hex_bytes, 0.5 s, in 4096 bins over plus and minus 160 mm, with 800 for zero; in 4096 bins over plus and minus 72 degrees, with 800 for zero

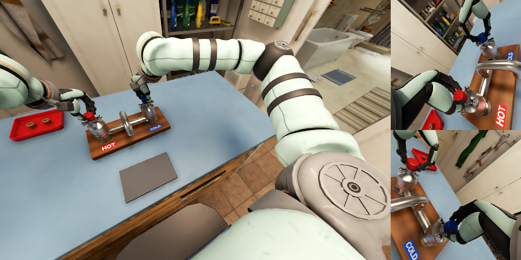R -159 320 381, 0 100 -1, -75 1 66, 19, tips 13 24 104, 20 55 106, 5 55 105. L -309 322 283, 0 100 -2, 6 -2 -100, 19, tips 13 -24 104, 20 -55 105, 5 -55 105. Base. Camera 467, 7 79 61, 100 -8 0

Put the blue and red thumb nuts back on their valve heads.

8048038017F9804E71F2D8108047F58008008008008008007F18037FF8027FDE69F2F800800800800800800800800800800800800
